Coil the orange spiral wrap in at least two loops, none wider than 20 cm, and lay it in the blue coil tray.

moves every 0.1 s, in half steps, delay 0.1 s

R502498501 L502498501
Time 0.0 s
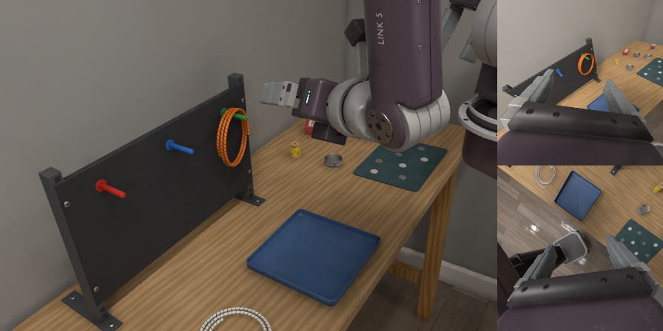C531 R588574460459590486485509598094e640466437 L514569408460529587587543525094e536483356

L501502504501498498500
L501508511502494494493
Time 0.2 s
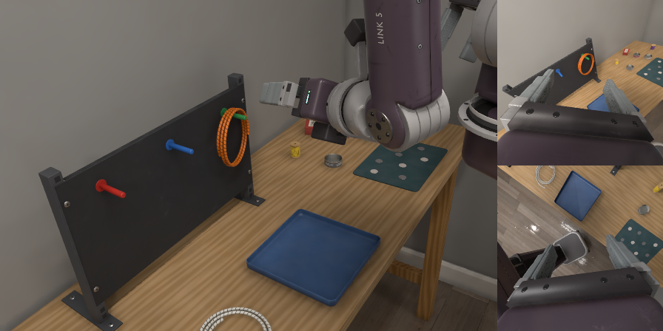C531 R588574460459590486485509598094e640466437 L514569408460529587587543525094e536483356

L500522527501490490500
R502500501 L497536543499484485493
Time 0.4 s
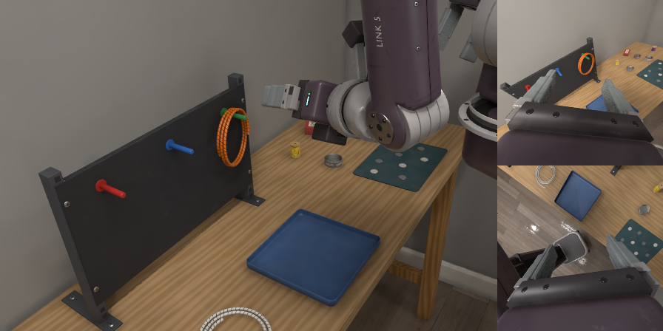C531 R588574460459590486485509598094e640466437 L514571409459530586587540528087e535484357

L494548559494482487500
L492560571485484493493
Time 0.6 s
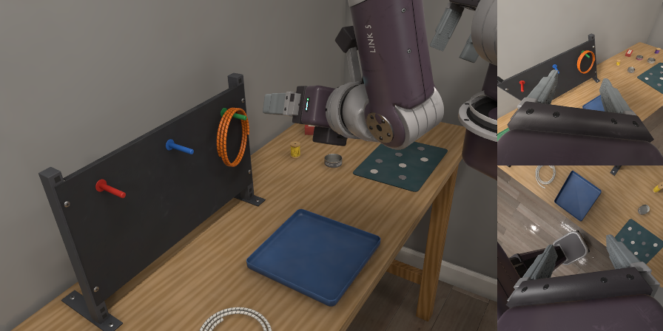C531 R588574460459590486485508598094e640466437 L513575415455533583588535533080e532487362

L493564575480486502500
L490562577479488512493
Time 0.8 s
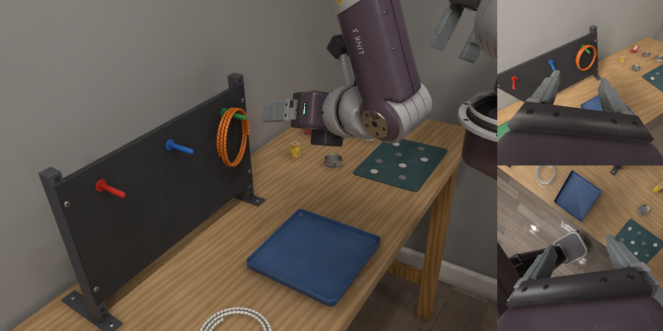C531 R588574460459590486485508598094e640466437 L512583423452539579586536535073e528491375

L488560576483486522500
L485556573485484527495
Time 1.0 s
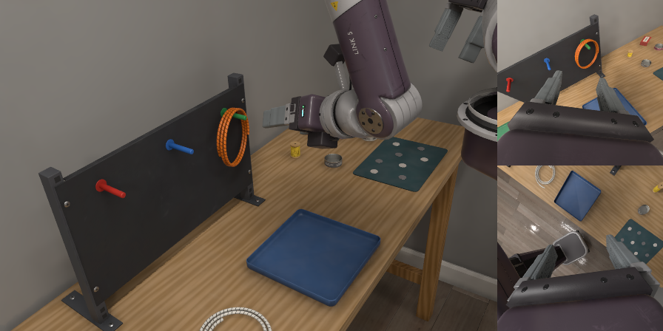C531 R588574460459590486485509598094e640466437 L510590431446541573583544536066e529497390

L482548570489482528500
L481542565495480530495
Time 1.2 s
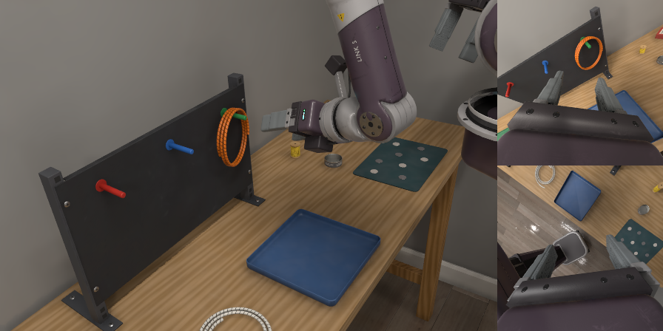C531 R588574460459590486485509598094e640466437 L508596439438539568575554538061e533504405

L480536557501478530500
L480530550506476527497
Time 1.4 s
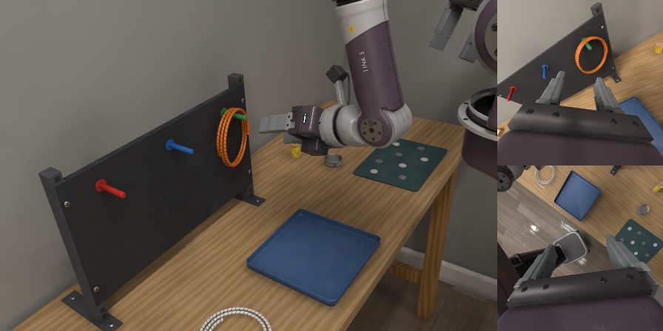C531 R588574460459590486485509598094e640466437 L506601446429532563566562543056e539512416

L477526545511474525500
L477522539514474523500
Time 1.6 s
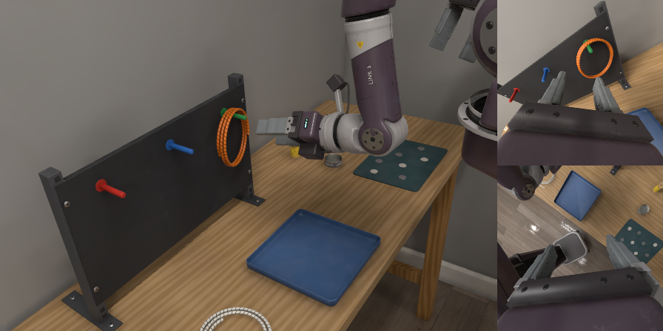C531 R588574460459590486485509598094e640466437 L503604452421522557555567550053e544521424

L476516534515474519500
L476512528516476516497
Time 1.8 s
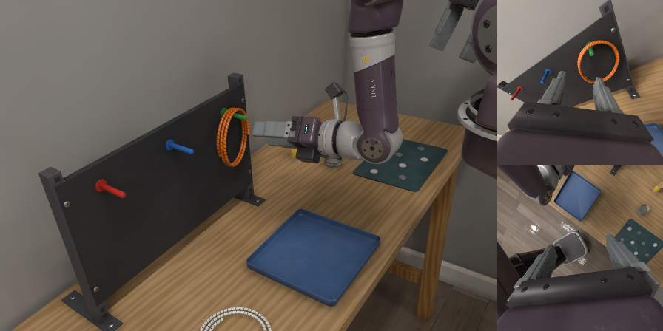C531 R588574460459590486485509598094e640466437 L500607456414512550544568558053e548529429

L479510521515482511500
L486506512512488508500
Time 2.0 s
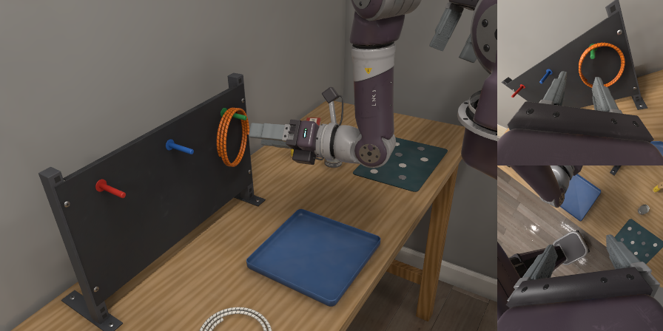C531 R588574460459590486485509598094e640466437 L497608459410505544535566566050e550535431

L492502506
L499498502502498501500
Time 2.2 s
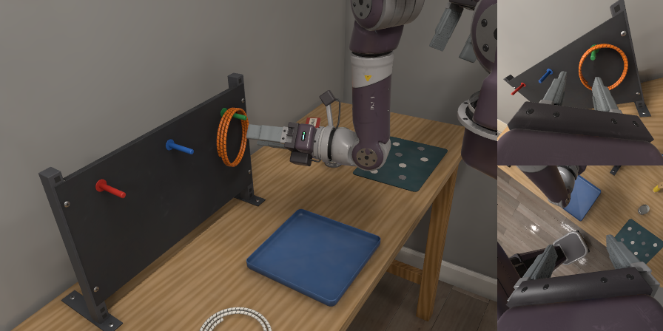C531 R588574460459590486485509598094e640466437 L496609460408501540531565570050e551540433

hold
hold
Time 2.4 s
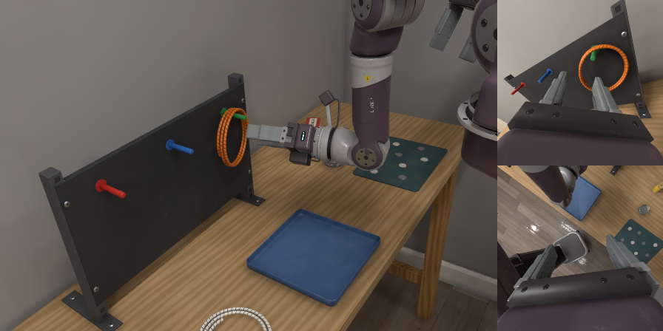C531 R588574460459590486485509598094e640466437 L496609461408501540531564570050e551540433

L501498498
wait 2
L501496498
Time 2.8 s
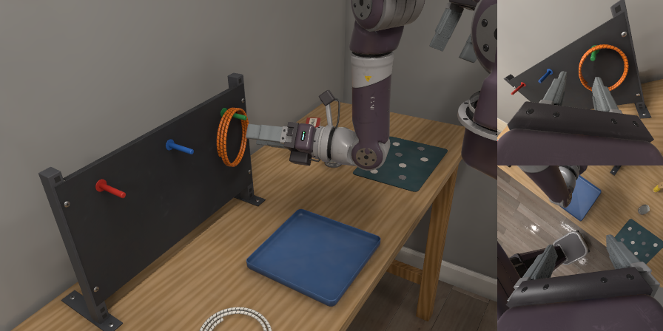C531 R588574460459590486485509598094e640466437 L495609461408501540531564570050e551540433

hold
hold
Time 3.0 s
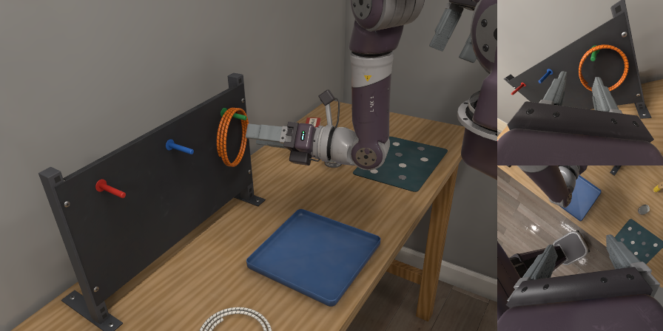C531 R588574460459590486485509598094e640466437 L495609461408501540531564570050e551540433

L499498497500500500497
L486496504
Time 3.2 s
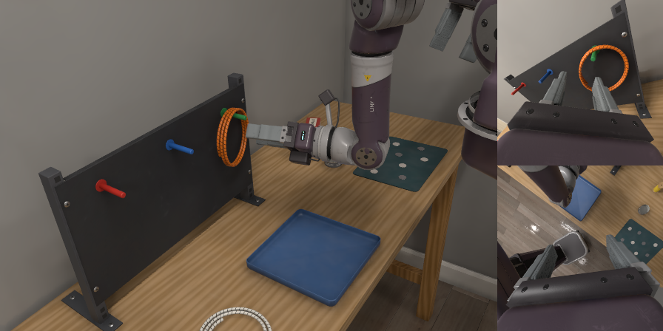C531 R588574460459590486485509598094e640466437 L495608461408501540531564570050e551540433

L473496512500500500493
L456496520
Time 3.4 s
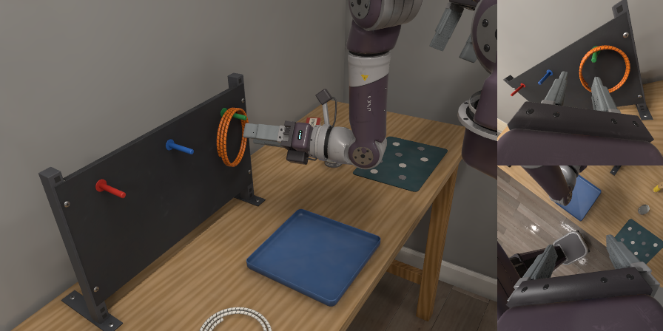C531 R588574460459590486485509598094e640466437 L494608461408501540531564570047e550539433

L442494524501500503495
L445496522
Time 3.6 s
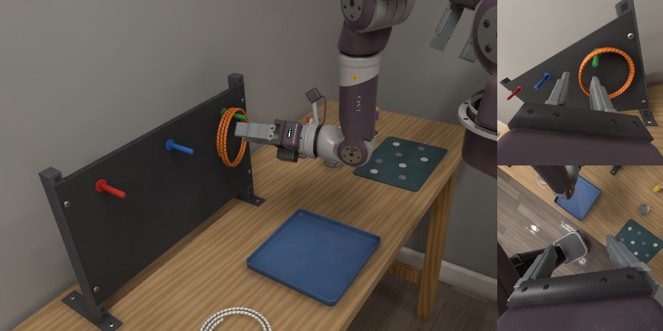C531 R588574460459590486485509598094e640466437 L489608463408501540531565570040e547540432

L455498517500502500497
L464496516
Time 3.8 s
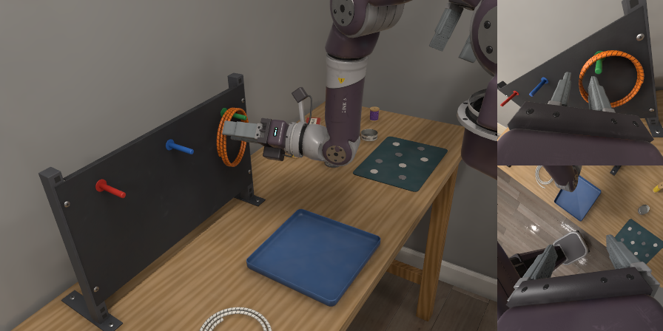C531 R588574460459590486485509598094e640466437 L482608467408500540530564570032e543541431

L471498512
L484496505
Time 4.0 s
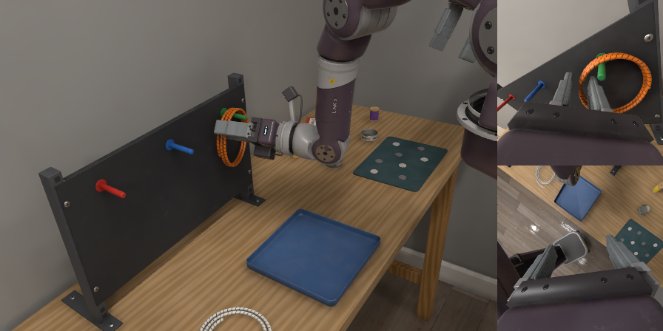C531 R588574460459590486485509598094e640466437 L478608469408500540530565570032e541541431

hold
hold
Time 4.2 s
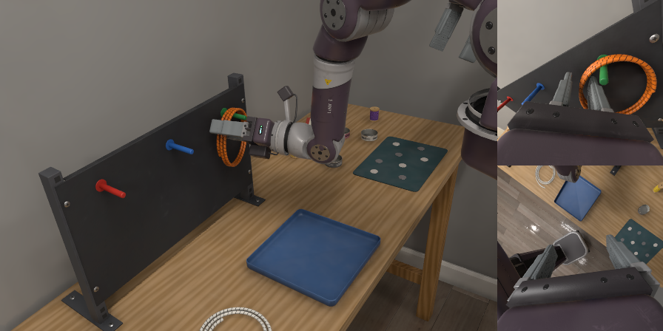C531 R588574460459590486485509598094e640466437 L476608469408500540531565570032e539542430

L503498499500500500468
hold
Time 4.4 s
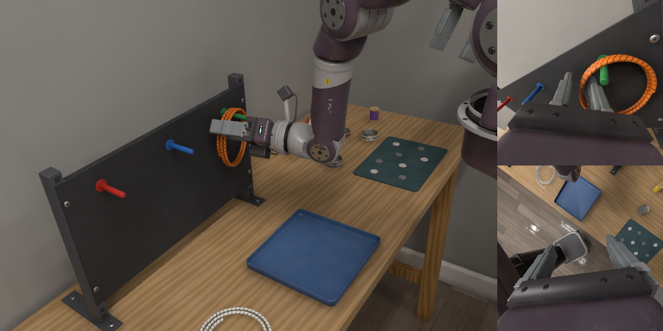C531 R588574460459590486485509598094e640466437 L476608469408500540531564570032e539542430

hold
hold
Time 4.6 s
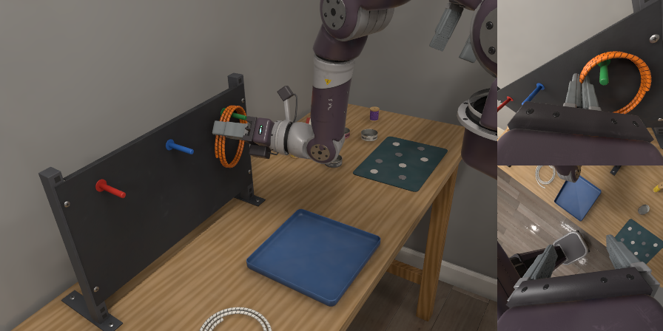C531 R588574460459590486485509598094e640466437 L476608469408500540531565570006e539542430

hold
hold
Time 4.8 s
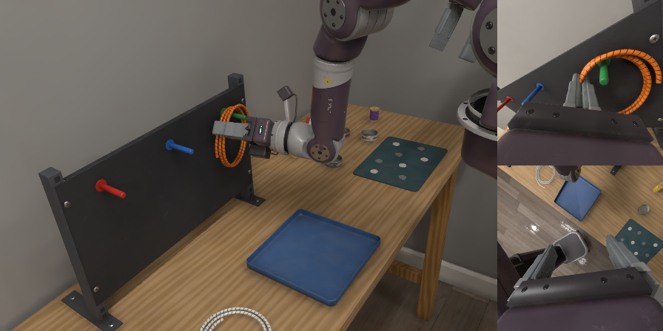C531 R588574460459590486485509598094e640466437 L476608469408500540531565570006e539542430

hold
hold
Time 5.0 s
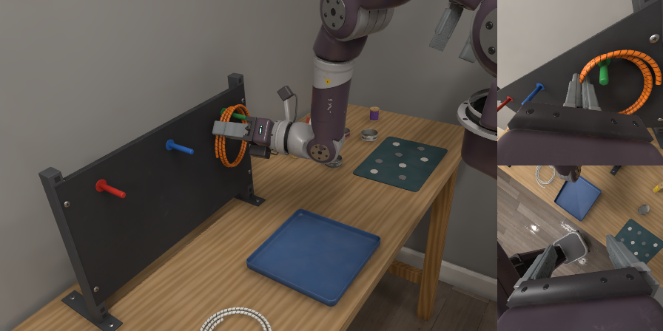C531 R588574460459590486485509598094e640466437 L476608469408500540531565570006e539542430

L504496499
hold
